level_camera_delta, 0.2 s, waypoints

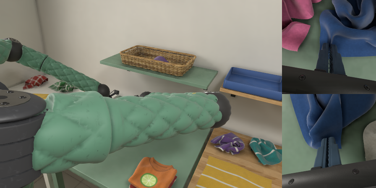R -9 732 1035, -27 91 30, 73 0 68, 2. L -142 740 1107, 31 93 21, 57 -1 -82, 4. Base. Camera 1558, 1 46 89, 100 -3 0

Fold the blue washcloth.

R496498495492501493539 L500503500500500500502 B500500500
